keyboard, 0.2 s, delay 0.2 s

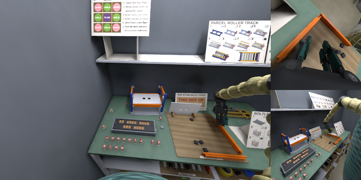R 733 671 459, 5 80 -60, -93 -18 -32, 36. Base. Camera 805, 0 58 81, 100 0 0

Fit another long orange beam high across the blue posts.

> d23 f15 s12 k6 e7 l4
